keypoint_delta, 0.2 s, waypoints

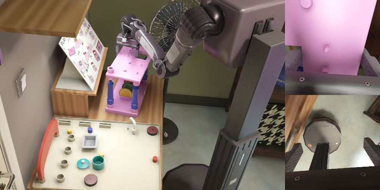R 404 775 1621, 0 100 0, 85 0 53, 110. L -16 980 1531, 0 100 1, -96 -1 28, 95. Base. Camera 1995, 4 63 77, 100 -7 0

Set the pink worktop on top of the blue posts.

R500500499500499500500499500 L487499509511500488488500507 B500500500
